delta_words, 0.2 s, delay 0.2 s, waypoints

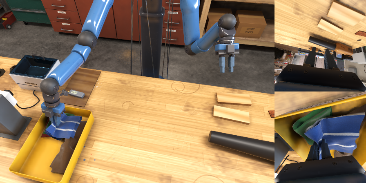R -445 846 492, -17 96 -24, 96 10 -25, 14. L 401 685 665, 1 71 -71, 100 0 2, 30. Camera 1799, -3 78 62, 100 4 0

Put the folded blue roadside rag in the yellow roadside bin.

R left 13 down 16 away 3 tipright 1 close 7 L tipaway 0
